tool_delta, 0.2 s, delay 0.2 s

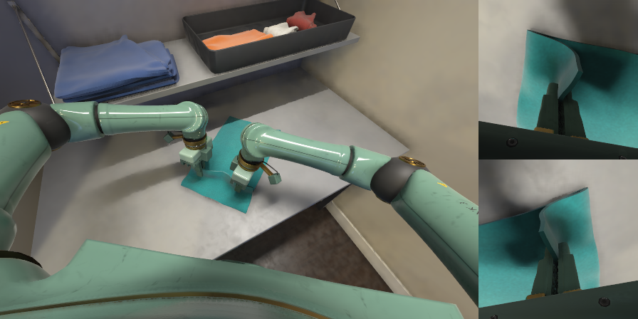R -1 521 240, -23 96 -16, -40 -24 -88, 3. L -133 522 298, -3 97 -25, 40 24 88, 3. Base. Head 9 56. Camera 564, 0 83 56, 100 0 0

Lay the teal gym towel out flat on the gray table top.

R498520485505499500498 L499480485495500501498 B500500500 E500500
